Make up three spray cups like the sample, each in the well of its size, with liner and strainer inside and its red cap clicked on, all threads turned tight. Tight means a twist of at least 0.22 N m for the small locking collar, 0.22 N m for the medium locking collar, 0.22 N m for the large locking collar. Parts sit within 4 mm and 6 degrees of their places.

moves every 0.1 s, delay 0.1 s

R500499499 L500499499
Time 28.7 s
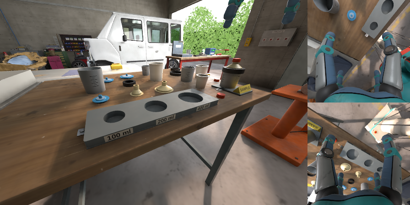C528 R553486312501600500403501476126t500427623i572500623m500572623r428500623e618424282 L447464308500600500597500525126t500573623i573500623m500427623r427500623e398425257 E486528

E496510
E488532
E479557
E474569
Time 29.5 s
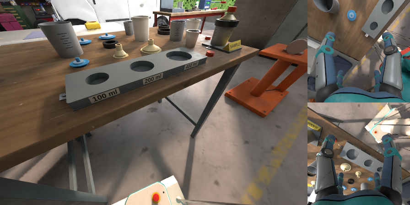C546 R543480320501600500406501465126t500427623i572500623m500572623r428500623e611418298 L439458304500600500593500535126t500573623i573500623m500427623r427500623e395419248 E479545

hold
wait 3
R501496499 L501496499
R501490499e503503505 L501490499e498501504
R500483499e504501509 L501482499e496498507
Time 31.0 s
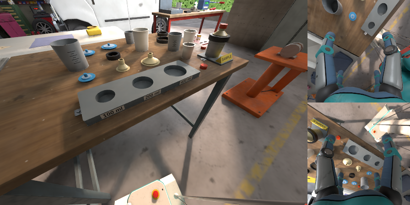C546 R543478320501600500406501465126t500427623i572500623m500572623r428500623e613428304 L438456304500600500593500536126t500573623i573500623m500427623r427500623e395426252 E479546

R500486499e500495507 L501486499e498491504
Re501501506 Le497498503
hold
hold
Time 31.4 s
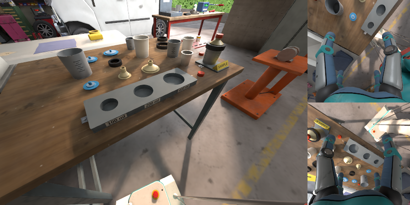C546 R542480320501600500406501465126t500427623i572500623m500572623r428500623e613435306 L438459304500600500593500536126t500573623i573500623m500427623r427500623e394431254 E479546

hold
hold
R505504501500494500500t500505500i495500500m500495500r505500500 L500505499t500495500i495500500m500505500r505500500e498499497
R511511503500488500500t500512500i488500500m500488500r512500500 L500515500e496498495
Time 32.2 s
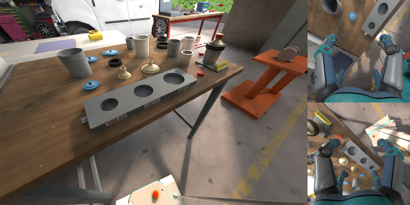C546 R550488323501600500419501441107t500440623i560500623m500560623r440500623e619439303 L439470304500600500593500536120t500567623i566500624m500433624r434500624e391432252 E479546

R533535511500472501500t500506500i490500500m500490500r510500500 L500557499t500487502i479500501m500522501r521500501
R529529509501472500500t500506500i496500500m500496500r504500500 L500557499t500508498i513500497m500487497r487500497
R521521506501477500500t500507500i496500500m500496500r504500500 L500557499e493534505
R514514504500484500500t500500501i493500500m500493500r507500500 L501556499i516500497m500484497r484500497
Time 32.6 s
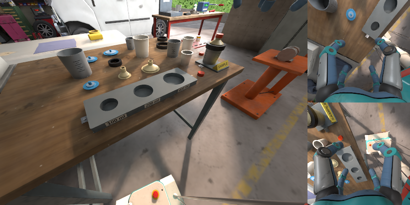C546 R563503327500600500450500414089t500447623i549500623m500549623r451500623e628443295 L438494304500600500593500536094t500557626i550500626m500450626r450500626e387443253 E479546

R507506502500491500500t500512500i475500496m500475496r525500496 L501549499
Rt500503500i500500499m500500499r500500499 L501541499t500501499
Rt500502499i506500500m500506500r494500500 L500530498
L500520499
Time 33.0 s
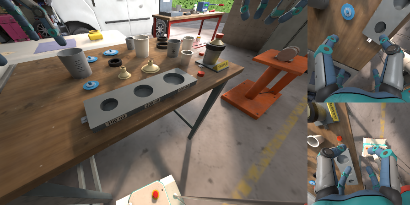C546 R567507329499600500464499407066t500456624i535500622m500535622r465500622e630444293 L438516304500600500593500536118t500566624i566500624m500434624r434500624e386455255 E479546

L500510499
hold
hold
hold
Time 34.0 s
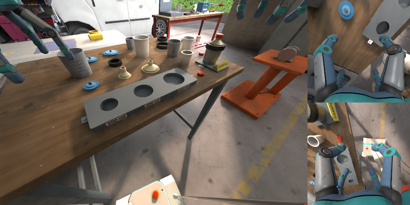C546 R567507329500600500464500407080t500453623i547500623m500547623r453500623e630444293 L439521304500600500593500536119t500566623i566500623m500434623r434500623e386458256 E479546

hold
hold
B501500495
B504500485
B507500473
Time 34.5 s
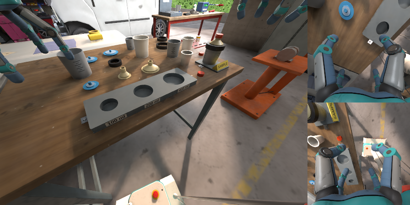C546 R567507329500600500464500407080t500453623i547500623m500547623r453500623e630444294 L439521304500600500593500536119t500566623i566500623m500434623r434500623e386458255 E479546

R501499499 L501499500 B510499461
B512498453
B514496447
R501499500 L500499501500501500500 B516495441
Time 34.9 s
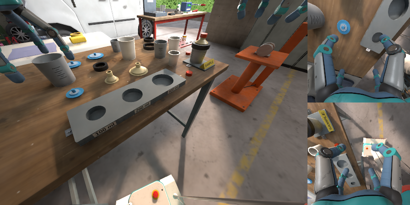C546 R567507328500600500464500407080t500453623i547500623m500547623r453500623e629444295 L439521304500600500593500536119t500566623i566500623m500434623r434500623e386458252 E479546

B519492439
L501499501 B520490440
B521488441
B522486440
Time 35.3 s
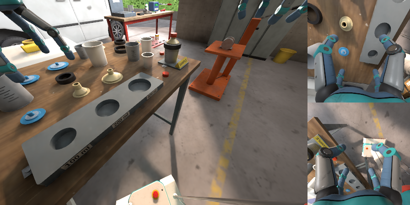C546 R567507328499600500464500407080t500453623i547500623m500547623r453500623e629444296 L439521304500600500594500535119t500566623i566500623m500434623r434500623e386458251 E479546

B523484442
B524482442
B523480443
B522478448
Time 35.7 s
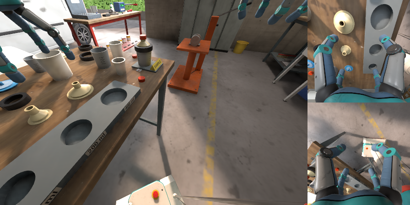C546 R567507328499600500464500407080t500453623i547500623m500547623r453500623e629444295 L439521304500600500594500535119t500566623i566500623m500434623r434500623e386458251 E479546

B520476455
B518474462
B516472468
R500499500 B513471477
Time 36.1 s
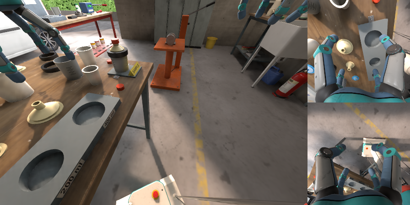C546 R567507328499600500464500407080t500453623i547500623m500547623r453500623e629444294 L439521304500600500594500535119t500566623i566500623m500434623r434500623e386458253 E479546

L500499499 B509469487
B506468498
R500499499 L500498498501499500500 B503467509
hold
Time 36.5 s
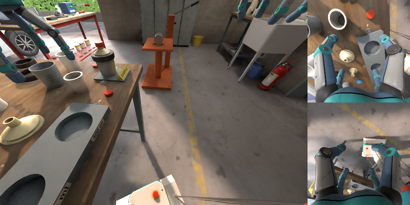C546 R567507328499600500464500407080t500453623i547500623m500547623r453500623e631444292 L439521304500600500594500535119t500566623i566500623m500434623r434500623e387458255 E479546

hold
hold
hold
L501499499
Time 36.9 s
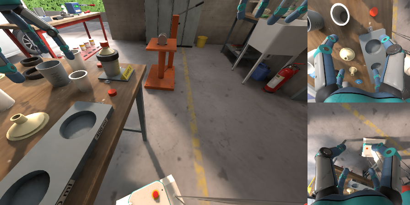C546 R567507329500600500464500407080t500453623i547500623m500547623r453500623e630444293 L439521304500600501593500536119t500566623i566500623m500434623r434500623e386458255 E479546

hold
hold
hold
Rt500497500i504500500m500504500r496500500 L495498493 B500500500
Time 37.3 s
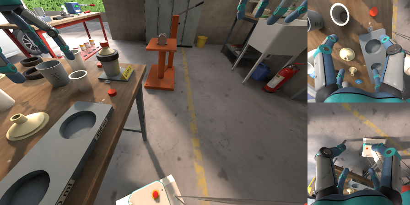C546 R567507329500600500464500407080t500453623i547500623m500547623r453500623e630444293 L439521304500600501593500536119t500566623i566500623m500434623r434500623e386458255 E479546

L489498486
Ri503500500m500503500r497500500 L481498477
R501498497 L476497468
L470495459
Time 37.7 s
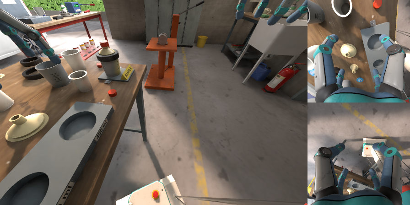C546 R567507328500600500464499407086t500450623i550500623m500550623r450500623e630444293 L433521297500600501593500536119t500566623i566500623m500434623r434500623e382458250 E479546

R500499499 L463496455
L461497454
L462497453
R501498499 L463497452
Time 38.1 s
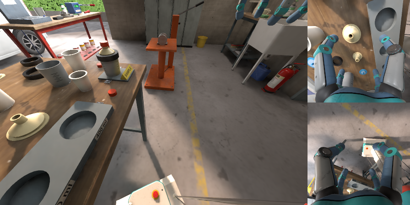C546 R567507329500600500464500407086t500450623i550500623m500550623r450500623e630444293 L419520281500600501593500536119t500566623i566500623m500434623r434500623e369455230 E479546

L462497452
L461497453
L461497453
L462498453
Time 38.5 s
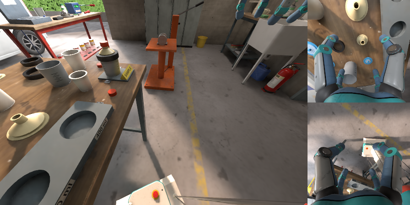C546 R567507329500600500464500407086t500450623i550500623m500550623r450500623e630444293 L401519258500600501593500536119t500566623i566500623m500434623r434500623e363450203 E479546

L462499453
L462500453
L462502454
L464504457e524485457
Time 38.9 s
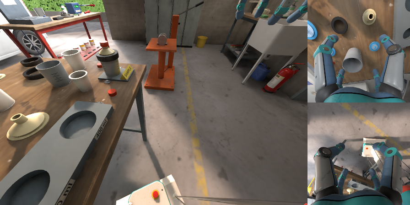C546 R567507329500600500464500407086t500450623i550500623m500550623r450500623e630444293 L385520238500600501593500536119t500566623i566500623m500434623r434500623e369442175 E479546

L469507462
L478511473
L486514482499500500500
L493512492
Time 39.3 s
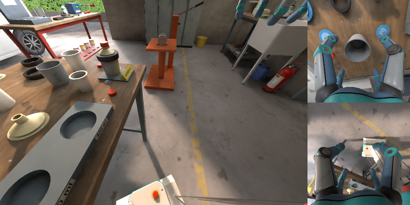C546 R567507329499600500464500407086t500450623i550500623m500550623r450500623e630444293 L373524224500600501593500536119t500566623i566500623m500434623r434500623e377437161 E479546

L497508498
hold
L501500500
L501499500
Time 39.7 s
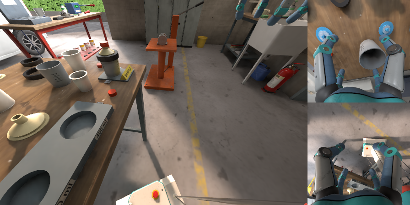C546 R567507329500600500464500407086t500450623i550500623m500550623r450500623e630444293 L372527223500600500593500536119t500566623i566500623m500434623r434500623e377437161 E479546

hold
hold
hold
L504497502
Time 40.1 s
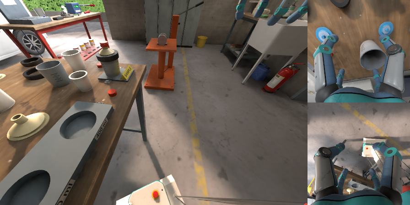C546 R567507329500600500464500407086t500450623i550500623m500550623r450500623e630444293 L372527223500600500593500536119t500566623i566500623m500434623r434500623e377437161 E479546

L508494505
L513490508
L517488509500500499500
L515490509
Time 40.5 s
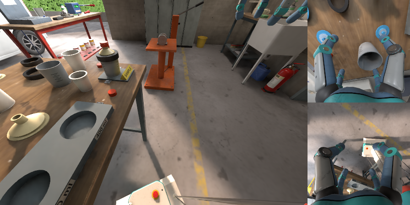C546 R567507329500600500464500407086t500450623i550500623m500550623r450500623e630444293 L376525225500600500593500536119t500566623i566500623m500434623r434500623e376437162 E479546

L510493506
L505495503
hold
hold
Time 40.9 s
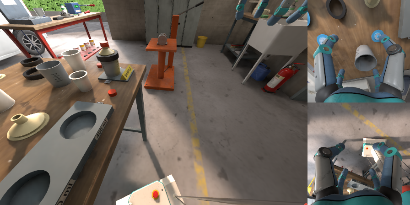C546 R567507329500600500464500407086t500450623i550500623m500550623r450500623e630444293 L380522228501600500593500536119t500566623i566500623m500434623r434500623e375437163 E479546

hold
hold
hold
L500500500
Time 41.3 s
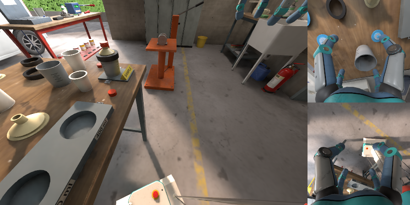C546 R567507329500600500464500407086t500450623i550500623m500550623r450500623e630444293 L380522228501600500593499536119t500566623i566500623m500434623r434500623e375437163 E479546

hold
hold
hold
B501500505
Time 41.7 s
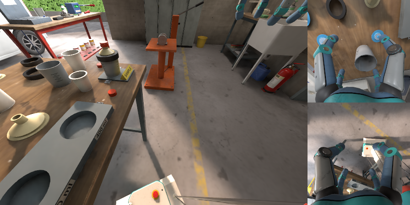C546 R567507329500600500464500407086t500450623i550500623m500550623r450500623e630444293 L380523228501600500593499536119t500566623i566500623m500434623r434500623e375437163 E479546

B503500519
R499499500 L500499499 B507500539
B509501554
R498499501 L499500500 B510501559
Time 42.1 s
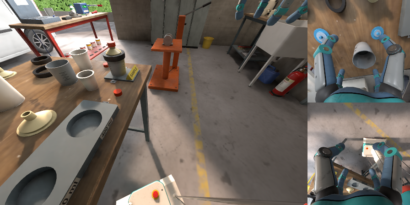C546 R567507329499600500464500407086t500450623i550500623m500550623r450500623e632444291 L380523228500600500593500536119t500566623i566500623m500434623r434500623e374437165 E479546

B509502553
B507503537
hold
R501499499
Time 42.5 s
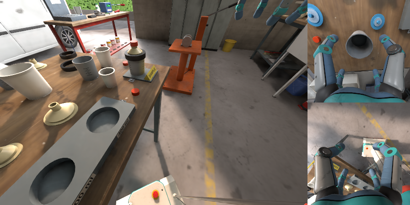C546 R567507329500600500464500407086t500450623i550500623m500550623r450500623e631444293 L380523228501600500593499536119t500566623i566500623m500434623r434500623e375437163 E479546

L501498499
hold
hold
hold
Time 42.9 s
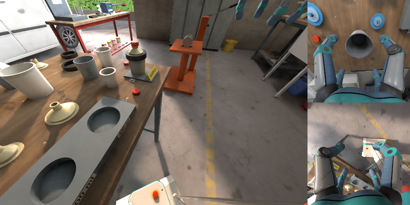C546 R567507329499600500464500407086t500450623i550500623m500550623r450500623e630444293 L380523228501600500593499536119t500566623i566500623m500434623r434500623e375437163 E479546

hold
L501500499 B500500500
L502505501
L503511502
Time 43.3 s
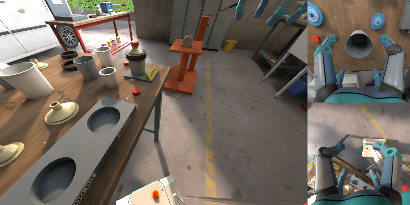C546 R567507329499600500464500407086t500450623i550500623m500550623r450500623e630444293 L380523228500600500593499536119t500566623i566500623m500434623r434500623e375437163 E479546

L502511501
L501507500
hold
hold
